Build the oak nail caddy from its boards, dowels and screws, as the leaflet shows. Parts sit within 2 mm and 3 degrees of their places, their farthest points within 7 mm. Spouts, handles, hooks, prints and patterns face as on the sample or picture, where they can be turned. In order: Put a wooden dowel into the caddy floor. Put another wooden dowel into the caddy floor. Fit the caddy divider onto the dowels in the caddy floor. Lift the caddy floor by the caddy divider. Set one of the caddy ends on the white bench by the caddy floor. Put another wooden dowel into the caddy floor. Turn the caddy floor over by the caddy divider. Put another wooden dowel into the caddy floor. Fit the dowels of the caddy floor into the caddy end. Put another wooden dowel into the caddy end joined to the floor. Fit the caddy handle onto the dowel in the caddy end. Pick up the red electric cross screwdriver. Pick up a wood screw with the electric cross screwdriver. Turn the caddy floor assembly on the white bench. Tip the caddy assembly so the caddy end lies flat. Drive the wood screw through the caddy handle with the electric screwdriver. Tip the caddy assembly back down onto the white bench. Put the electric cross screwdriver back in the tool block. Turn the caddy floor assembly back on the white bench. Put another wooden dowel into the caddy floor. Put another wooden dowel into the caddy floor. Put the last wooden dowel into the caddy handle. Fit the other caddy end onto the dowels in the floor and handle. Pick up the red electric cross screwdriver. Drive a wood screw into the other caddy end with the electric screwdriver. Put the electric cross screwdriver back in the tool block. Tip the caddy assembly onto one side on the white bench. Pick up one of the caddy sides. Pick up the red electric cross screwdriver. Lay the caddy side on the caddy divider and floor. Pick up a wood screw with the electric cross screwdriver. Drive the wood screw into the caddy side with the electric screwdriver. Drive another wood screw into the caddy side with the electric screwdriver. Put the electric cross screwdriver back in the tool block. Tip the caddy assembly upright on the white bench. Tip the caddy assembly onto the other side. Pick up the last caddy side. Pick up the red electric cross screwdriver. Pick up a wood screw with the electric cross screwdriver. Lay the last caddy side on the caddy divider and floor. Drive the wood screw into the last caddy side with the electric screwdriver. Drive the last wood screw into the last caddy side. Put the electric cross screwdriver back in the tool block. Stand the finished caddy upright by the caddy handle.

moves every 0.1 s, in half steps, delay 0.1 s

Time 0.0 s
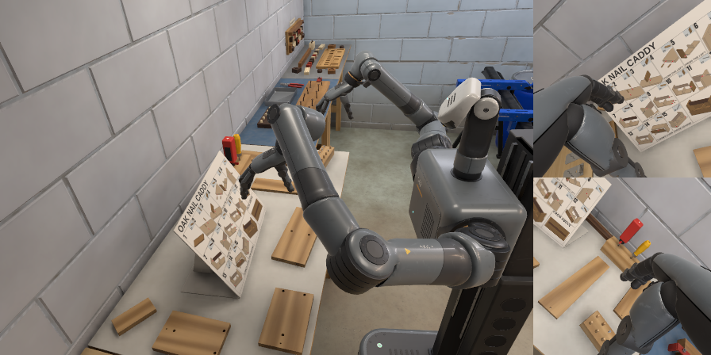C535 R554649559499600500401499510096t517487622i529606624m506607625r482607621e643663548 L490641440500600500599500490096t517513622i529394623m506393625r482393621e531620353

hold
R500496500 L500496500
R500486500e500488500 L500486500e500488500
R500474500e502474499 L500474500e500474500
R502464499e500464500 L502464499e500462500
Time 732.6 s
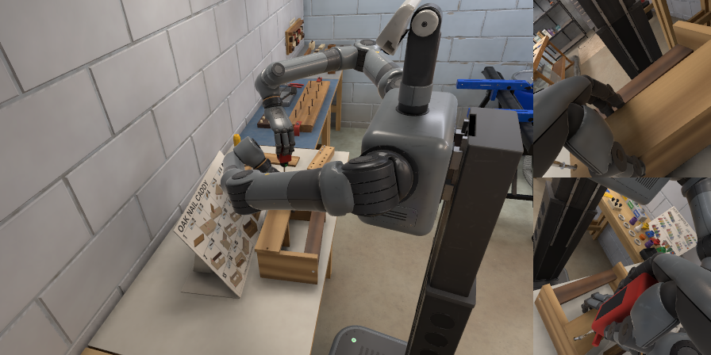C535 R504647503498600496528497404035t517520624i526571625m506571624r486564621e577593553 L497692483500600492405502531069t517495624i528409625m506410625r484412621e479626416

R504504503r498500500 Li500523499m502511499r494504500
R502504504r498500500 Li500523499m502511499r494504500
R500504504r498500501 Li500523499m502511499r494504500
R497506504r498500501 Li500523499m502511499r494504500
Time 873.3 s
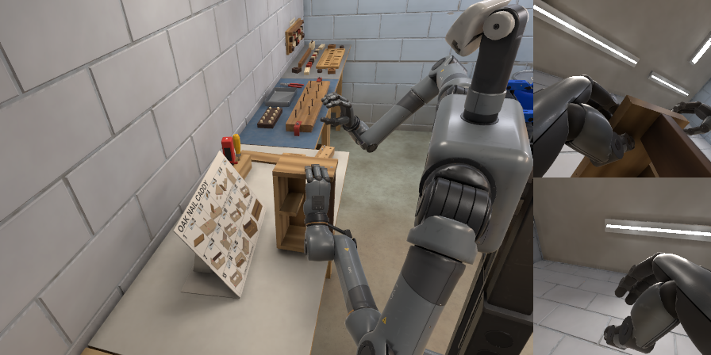C535 R541630530410478462526404494040t517518623i526575624m506575625r485575621e641609537 L526649467496505600488599494009t517465623i525439624m506440624r486441621e541663333

L521486567474500507500
L523490574473500509500
L525494578471500508500
L526498579470500509500
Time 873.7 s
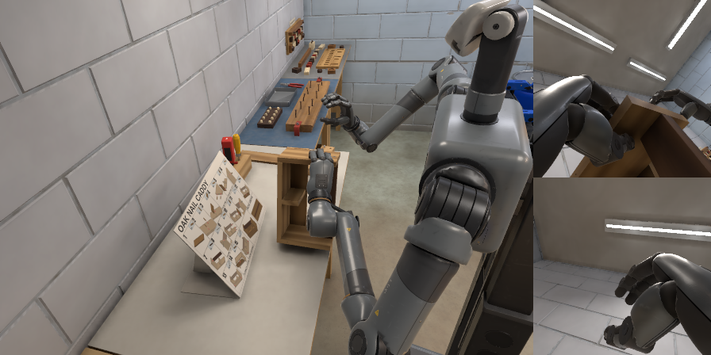C535 R541630530410478462526404494040t517518623i526575624m506575625r485575621e642609537 L530648480496522597483596478009t517465623i525439624m506440624r486441621e539666341

L526502579470500509500
L526508579470500509500
L526512579470500509500
L525518575470500509500
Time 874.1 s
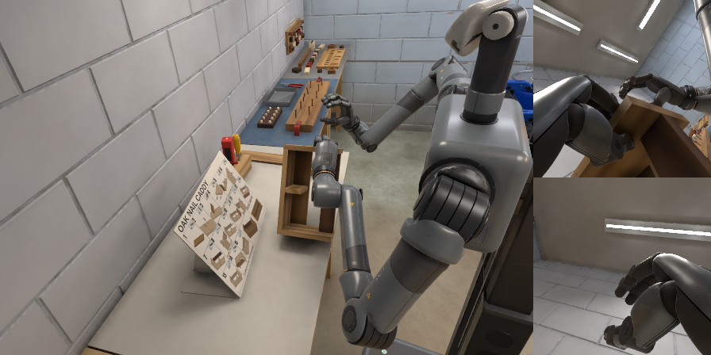C535 R541630530410478462526404494040t517518623i526575624m506575625r485575621e642609537 L536650500493546588476585454009t517465623i525439624m506440624r486441621e539672364

L523522571470500509500e504500585
L518530565470500509500
L512538556469500511500
L502546540466498511500
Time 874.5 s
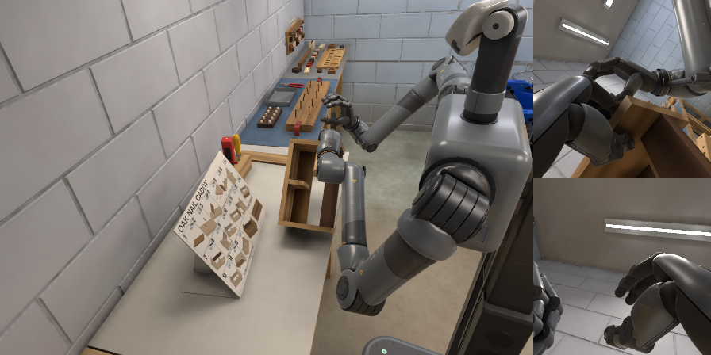C535 R541630530410478462526404494040t517518623i526575624m506575625r485575621e642609537 L541655514490562577471573438009t517465623i525439624m506440624r486441621e539671378

L490558525463498512500e463468540
L480566512463498512500e449462529
R494500495 L476568501464498510500t508456472m500517491r501510496
L477570494464498510500
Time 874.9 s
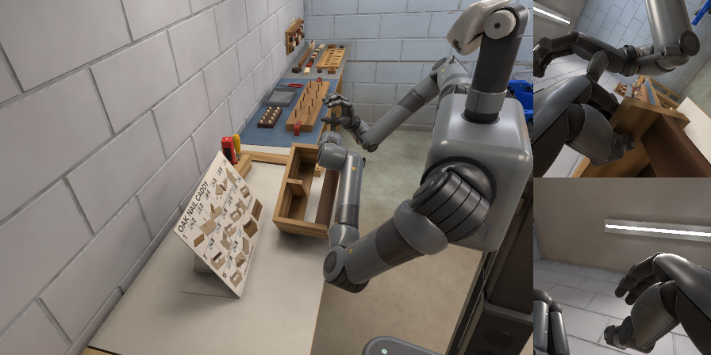C535 R541631530410478462526404494040t517518623i526575624m506575625r485575621e642609537 L540668520482581556464548420009t517465623i525439624m506440625r486440621e530663389

L479570491466498511500
R503498500 L485564490470498509500
L485558490474498507500
R500498497500502500500 L486548492479498507500
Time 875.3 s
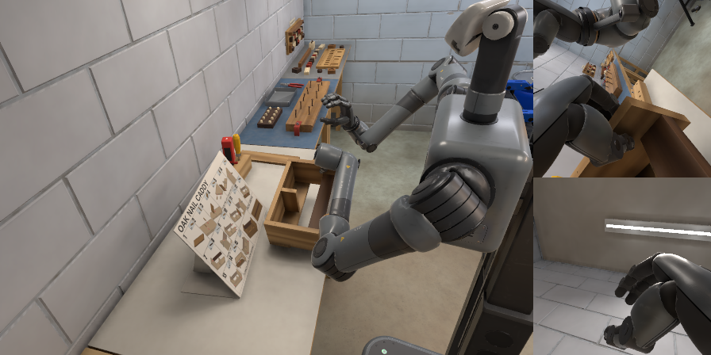C535 R541630530410478462526404494040t517518623i526575624m506575625r485575621e641609537 L536684518476591535462524411009t517465623i525440624m506440625r486440621e527659394

L488538493485498506500
R500498497500500500500 L492530494489498504500
L494526495490498503500
L492524497490498503500
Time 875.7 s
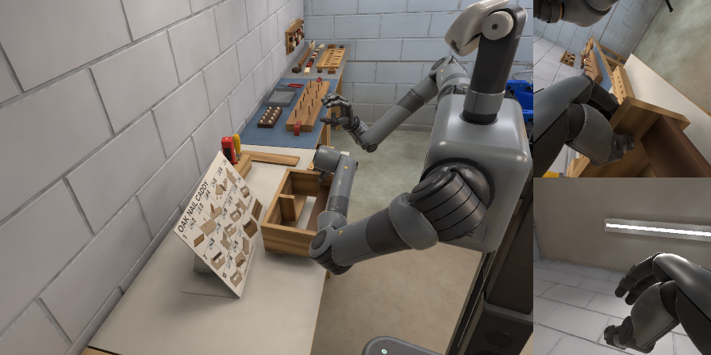C535 R541630530410478463526404494040t517518623i526575624m506575625r485575621e642609537 L535692517472593525461513409009t517465623i525440624m506440625r486440621e527658396

L494522498490498503500
L495518496493498502500
L495510496
L495502496500500500500
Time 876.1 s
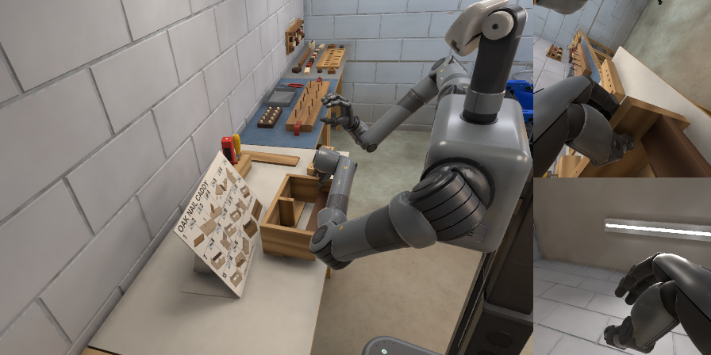C535 R541630530410478463526404494040t517518623i526575624m506575625r485575621e642609537 L534698517470594517461505408009t517465623i525440624m506440625r486440621e528657398

hold
L497498498500498500500
hold
hold
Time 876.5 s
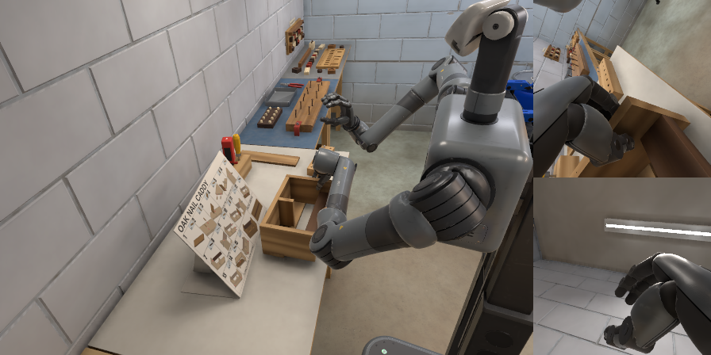C535 R541630530410478463526404494040t517518623i526575624m506575625r485575621e642609537 L534698517470594517461504408009t517465623i525440624m506440625r486441621e528657398

L497500498t504475490i499516494m500509496r500505498
L497498500t500499500i500501500m500501500r500501500
L497498500500500500500t500501500i500499500m500499500r500499500
L498496503t500501500i500498500m500498500r500498500
Lt500501499i500498499m500498499r500497500
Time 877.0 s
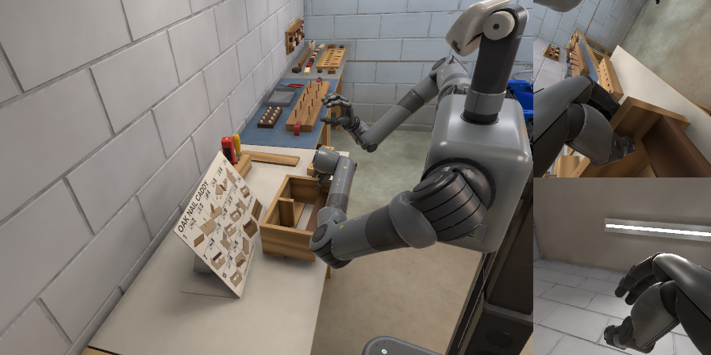C535 R541630530410478463526404494040t517518623i526575624m506575625r485575621e642609537 L533698517470594517461504408014t517469623i525438625m506438625r486439621e528656399

L500496500t500501499i500498500m500497500r500497500
L504492498t500508500i501492500m500492500r499492500
L508484496t500515500i501487500m500487500r499489499
L511468493t500512501i501490500m500490500r499489499
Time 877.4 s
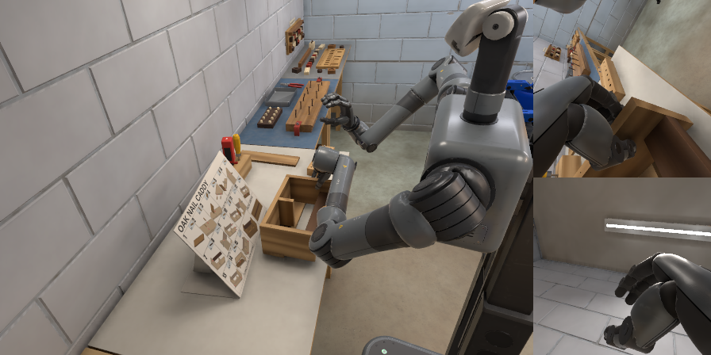C535 R541630530410478463526404494040t517518623i526575624m506575625r485575621e642609537 L534696517470594517461504408028t517476623i526430625m506431625r486432621e527656399

R501500498 L510456487t500506500
L505450474498502499500r500497500
L497450459
L483456441497502498500
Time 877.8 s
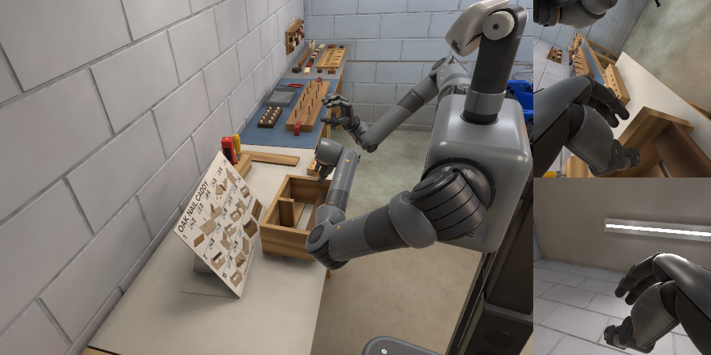C535 R541630530410478463526404494040t517518623i526575624m506575625r485575621e642609537 L535685511470594517460504408040t517481623i526425625m506425625r485425621e524655395

L471464426497504495500
L460466418497504495500
L457470413495504493500
L457472413495504493500
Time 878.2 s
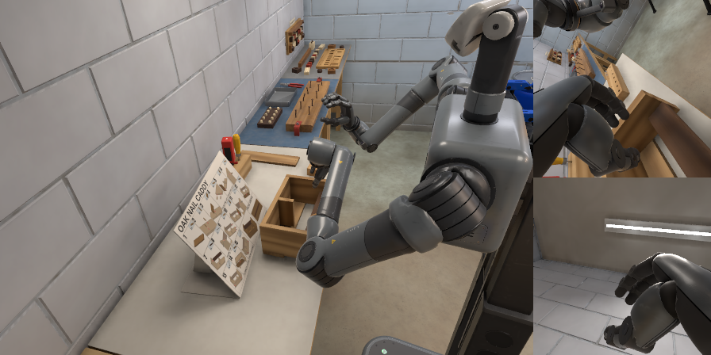C535 R541630530410478463526404494040t517518623i526575624m506575625r485575621e642609537 L529678497474595516458504409040t517481623i526425625m506425625r485425621e519655384

L457470413494504495500
L457470413494504495500
L457472413495504493500
L457472413495504493500
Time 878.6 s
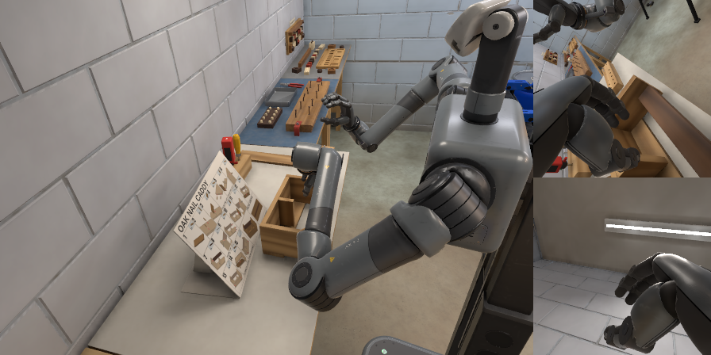C535 R541630530410478463526404494040t517518623i526575624m506575625r485575621e642609537 L519671475479597514455503411040t517481623i526425625m506425625r485425621e513650363

L455472411495506493500
L455472411497506495500
L457472413495504493500
L457470413494504495500
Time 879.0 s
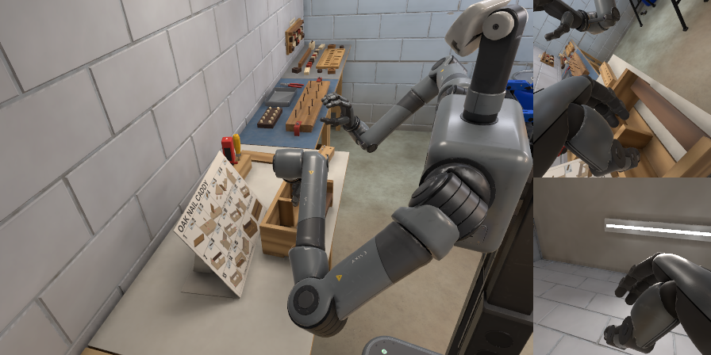C535 R541630530410478463526404494040t517518623i526575624m506575625r485575621e642609537 L509665455483598512452502412040t517481623i526425625m506425625r485425621e513644346

L457470413494504495500
L455472411495504493500
L454472413495504493500
L454470413495504493500
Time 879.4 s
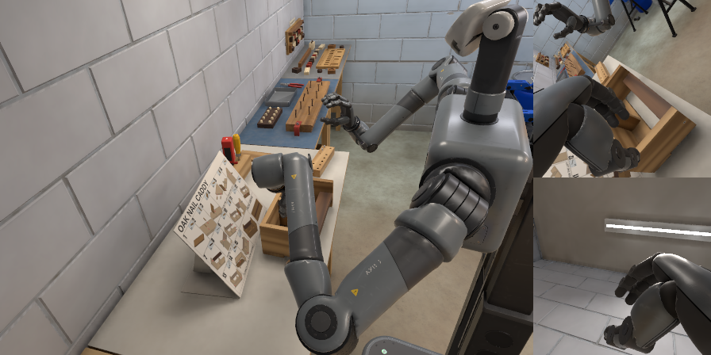C535 R541630530410478463526404494040t517518623i526575624m506575625r485575621e642609537 L500658436487599509449501414040t517481623i526425625m506425625r485425621e516637332

L457470413497504495500
L455472411495504493500
L455472411495504493500
L454470413495504493500
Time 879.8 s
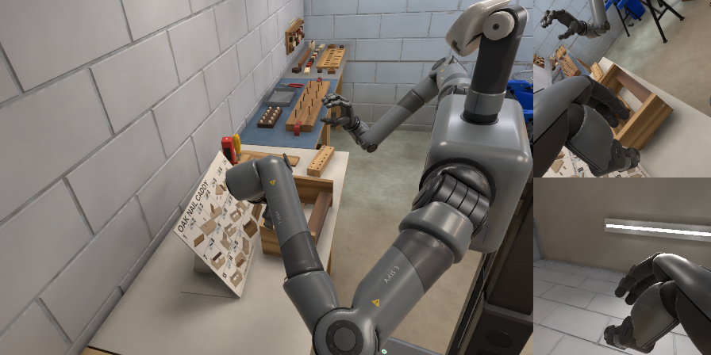C535 R541630530410478463526404494040t517518623i526575624m506575625r485575621e642609537 L492653419491599507446501416040t517481623i526425625m506425625r485425621e520632324

L454470413495504493500
L455472411495504493500
L455472411497504495500
L455470411497502495500
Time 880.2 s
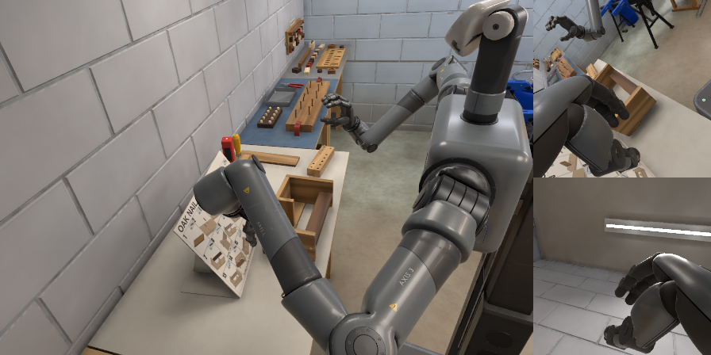C535 R541630530410478463526404494040t517518623i526575624m506575625r485575621e642609537 L482646398495600504443501418040t517481623i526425625m506425625r485425621e524626316

L454470413494504495500
L459474419494504495500e498470493
L465478432497502495500e503456487
L476484453498502496500e504460488
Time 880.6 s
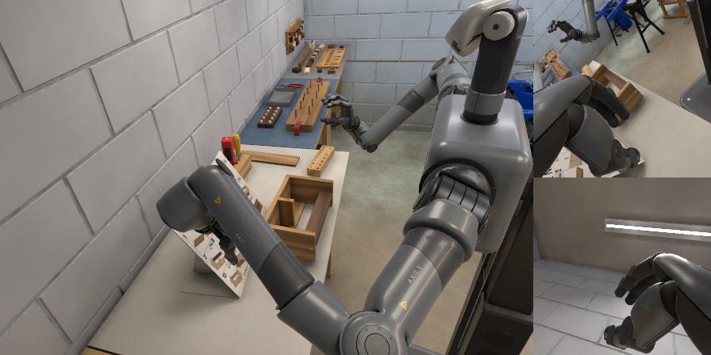C535 R541630530410478463526404494040t517518623i526575624m506575625r485575621e642609537 L474640381499600502441501419040t517481623i526425625m506425625r485425621e525619313

L485490470e499468494
hold
L498498496
L500500500
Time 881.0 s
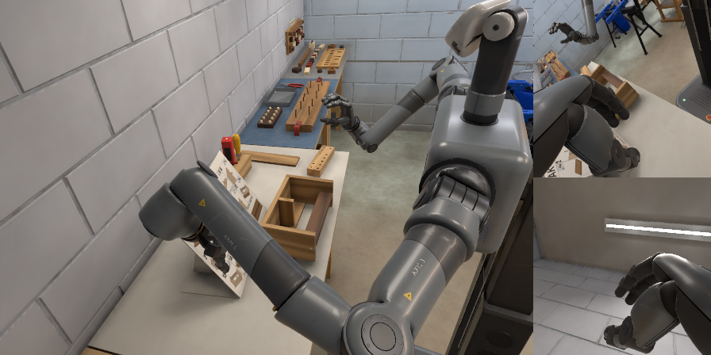C535 R541630530410478463526404494040t517518623i526575624m506575625r485575621e642609537 L472638377500600501441501420040t517481623i526425625m506425625r485425621e525615313

hold
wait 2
B501500497
B504500489
B509500476
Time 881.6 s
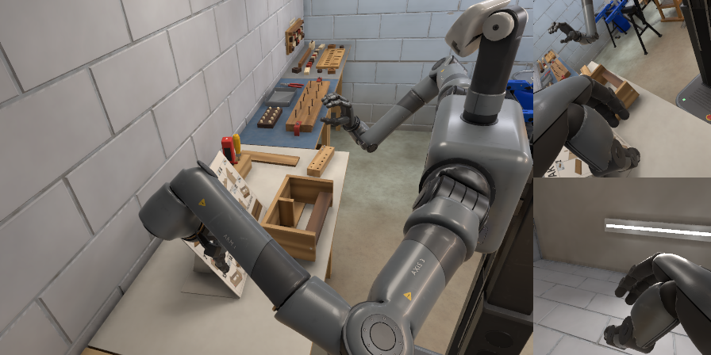C535 R542630530410478463526404494040t517518623i526575624m506575625r485575621e642609537 L472639377500600501440501420040t517481623i526425625m506425625r485425621e523615314

R499502504 L498500503 B514500462
B518499450
L497502508 B521499441
R502502504 B524498435
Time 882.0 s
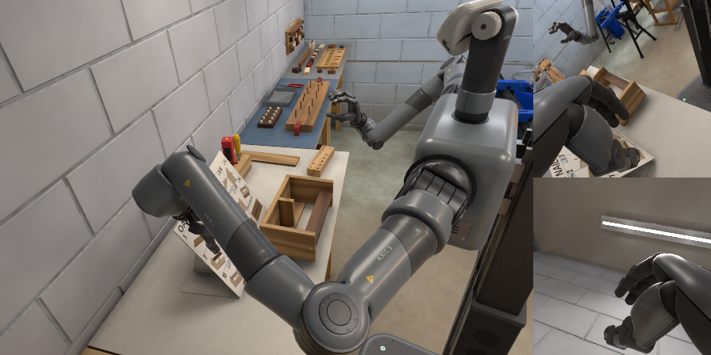C535 R551630541406478474525404490040t517518623i526575624m506575625r485575621e654609535 L463639398500600501431501428040t517481623i526425625m506425625r485425621e504615331

L501498503 B527498430
B529498426
B529498425
B528498424
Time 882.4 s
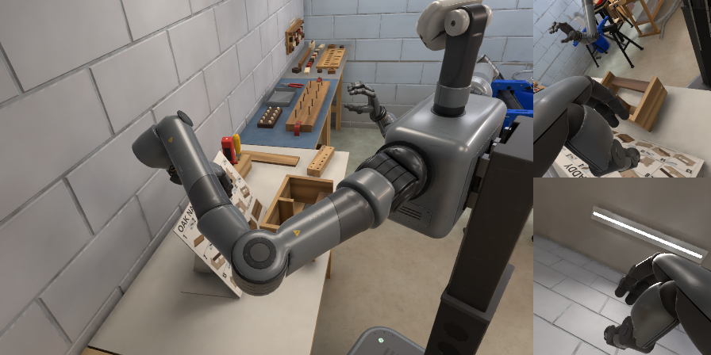C535 R572630558403478495522404485040t517518623i526575624m506575625r485575621e670609530 L454639438500600501417501444040t517481623i526425625m506425625r485425621e479615364

B527498427
R504498499 L504498499 B526498432
B524498439
R500498498 B520499448
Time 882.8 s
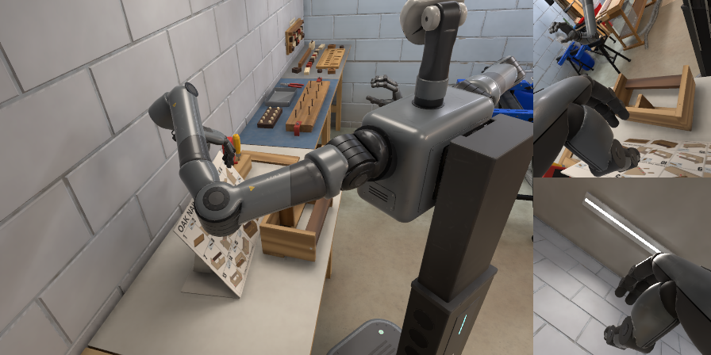C535 R595630570404478517519404481040t517518623i526575624m506575625r485575621e685608521 L455639479500600501407501464040t517481623i526425625m506425625r485425621e463615400

B516499458
R498498496 B512499469
L500498494 B508499480
R498498496 L500498494
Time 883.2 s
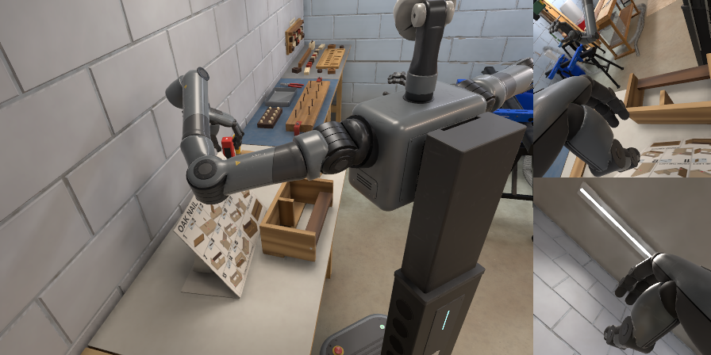C535 R609630575407478528516404479040t517518623i526575624m506575625r485575621e691608516 L458639501500600500403501475040t517481623i526425625m506425625r485425621e458615418

L498500494 B500499505
L498500494 B499499516
B500499527
R496500500 L498500498 B500499537
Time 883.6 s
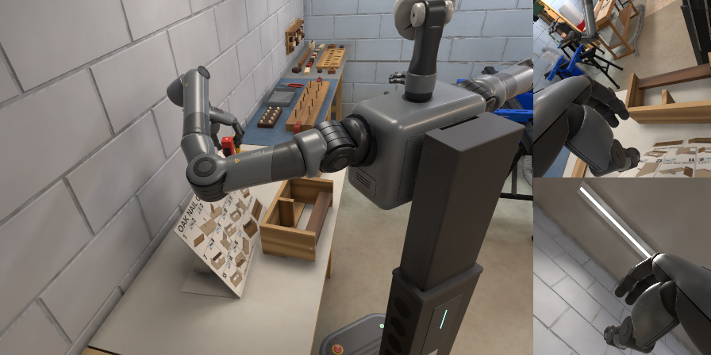C535 R606630575406478526517404479040t517518623i526575624m506575625r485575621e688609520 L457638497500600501404500473040t517481623i526425625m506425625r485425621e459615412

B500499547
B500499555
R498498498 L498500496 B500499562
R498498498 B500499568
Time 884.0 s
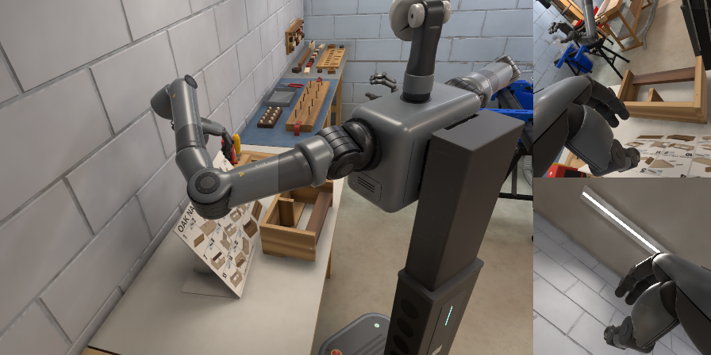C535 R584630576403478512520404482040t517518623i526575624m506575625r485575621e673609535 L449639477500600501409500459040t517481623i526425625m506425625r485425621e464615392

B501499574
B501499577
L500500500 B500499579
B500499579
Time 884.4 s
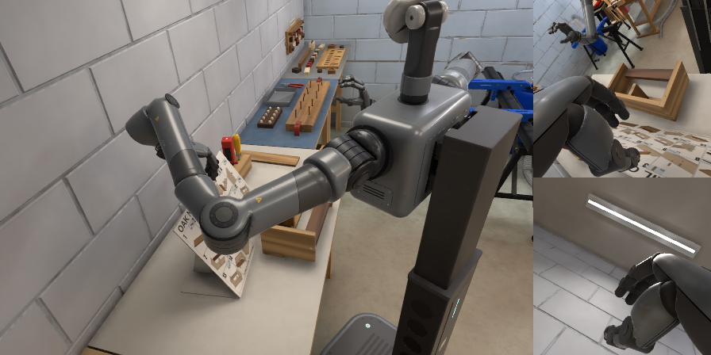C535 R557630573403478493523404486040t517518623i526575624m506575625r485575621e655609548 L443639449500600501418501442040t517481623i526425625m506425625r485425621e473615371

B501499578
B501499575
R500500500 B500499572
B500499565
